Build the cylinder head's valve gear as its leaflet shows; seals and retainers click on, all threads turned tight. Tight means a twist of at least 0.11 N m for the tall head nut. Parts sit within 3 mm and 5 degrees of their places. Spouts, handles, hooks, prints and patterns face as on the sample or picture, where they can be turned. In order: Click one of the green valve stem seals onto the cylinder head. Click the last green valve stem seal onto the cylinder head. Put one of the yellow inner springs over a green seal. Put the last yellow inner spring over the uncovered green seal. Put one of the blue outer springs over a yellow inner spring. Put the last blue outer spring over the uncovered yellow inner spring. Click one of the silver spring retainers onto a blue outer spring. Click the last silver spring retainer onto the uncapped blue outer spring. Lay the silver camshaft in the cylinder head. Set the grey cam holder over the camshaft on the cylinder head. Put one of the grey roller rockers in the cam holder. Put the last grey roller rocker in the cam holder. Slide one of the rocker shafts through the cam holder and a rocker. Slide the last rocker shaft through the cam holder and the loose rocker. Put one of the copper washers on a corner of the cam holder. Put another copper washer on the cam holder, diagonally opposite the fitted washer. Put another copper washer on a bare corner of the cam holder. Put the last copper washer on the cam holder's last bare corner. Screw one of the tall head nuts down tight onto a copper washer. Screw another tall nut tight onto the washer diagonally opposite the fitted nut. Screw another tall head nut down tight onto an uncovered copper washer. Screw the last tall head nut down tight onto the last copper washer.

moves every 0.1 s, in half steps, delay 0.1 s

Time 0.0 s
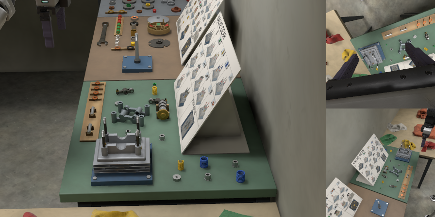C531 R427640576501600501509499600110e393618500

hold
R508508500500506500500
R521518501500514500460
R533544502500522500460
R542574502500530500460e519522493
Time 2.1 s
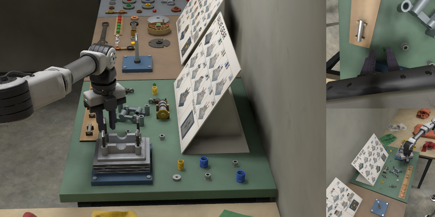C531 R456714578500600500586500552025e415644499

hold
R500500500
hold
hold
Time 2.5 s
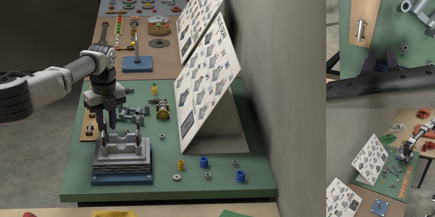C531 R457714578500600500585500552025e415644499

hold
R500484500
R500470500
R500464500
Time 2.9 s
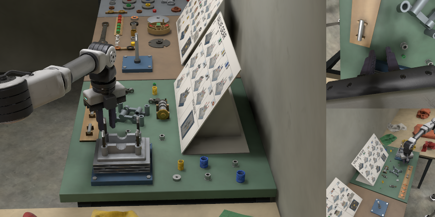C531 R457712578501600500585500552025e415644499

R502468500
R500480500
R500492500
hold
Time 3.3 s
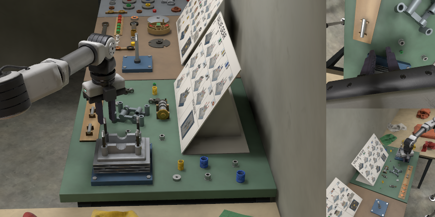C531 R456707578501600500585500552025e414641499

hold
B502502501
B508508504
B516517509
B525527514
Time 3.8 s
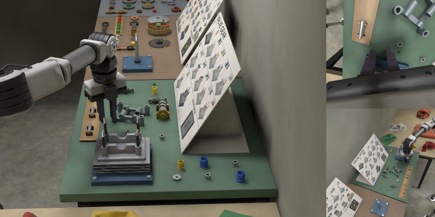C531 R458707581501600500585499553025e415641500

B531533517
B535537519
B535538519
B534537519
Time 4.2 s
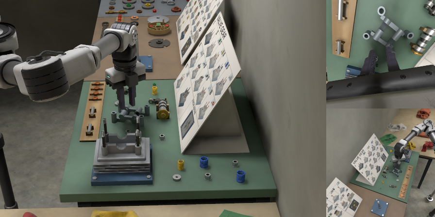C531 R470707599500600500583500556025e432641517

B530532517
B523525513
B515516508
B507507504
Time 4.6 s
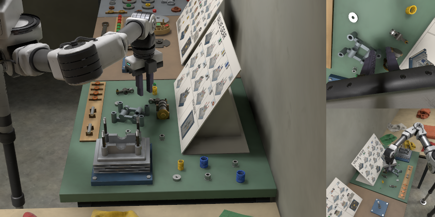C531 R484707621500600500580500560025e448641536

hold
hold
hold
hold
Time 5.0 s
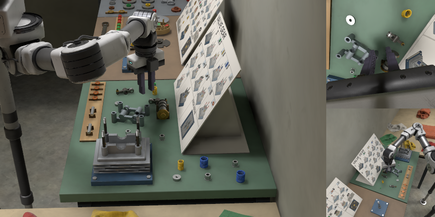C531 R484707622500600500579500561025e450641539

hold
hold
R501484512500508500500
R504470526500516500500
R507472554500524500500
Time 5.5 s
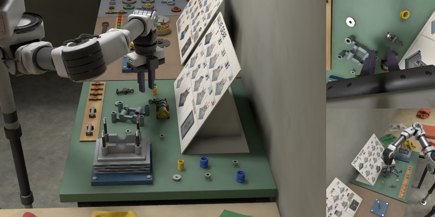C531 R484705624500600500582500558025e451640539

R509484576500530500500e562506557
R512498590500534500500e574518572
R513510592500534500500
R510520590500534500500
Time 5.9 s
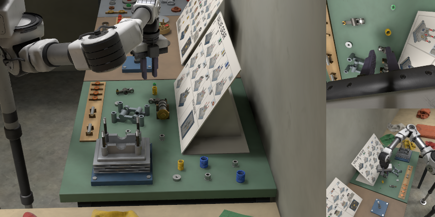C531 R487702640500600500592500539025e461640550

R510526588500534498500
R510536582500534498500
R510544574502534500500
R507544552502528500500
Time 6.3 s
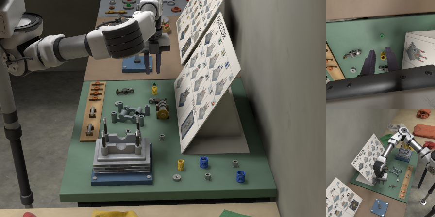C531 R489709658500600499599500515025e473639568

R503540530502520500500
R501524512
hold
hold
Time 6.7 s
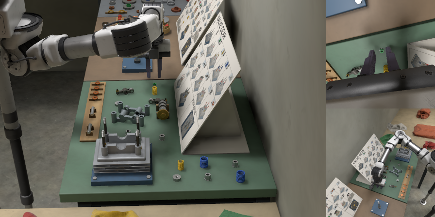C531 R489715664500600500600500503025e477642575

hold
R500500500
R500502500
R501516496
R502530493
R501524496
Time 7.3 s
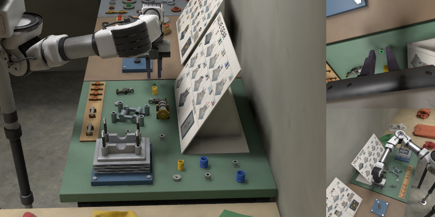C531 R489716664500600501600500503025e477643575

hold
R500500500
hold
hold
R500504500
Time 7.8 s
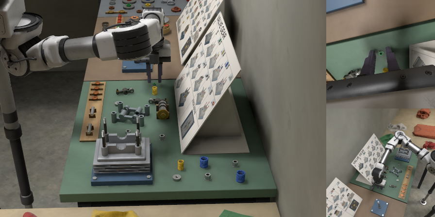C531 R490720663500600500600500503025e477644575

R500508500
R500510500
R500510500
R500510498
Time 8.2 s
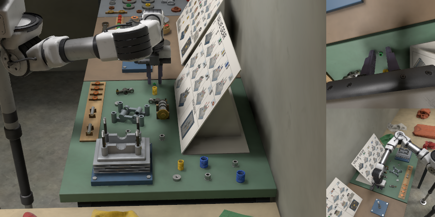C531 R490721663500600500600500503025e477645575

R500510498
R500510500
R500508500
R500500500
hold
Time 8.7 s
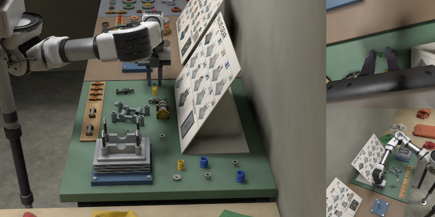C531 R490723662500600501600500503025e478646575

hold
hold
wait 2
R500500500500502500475
hold
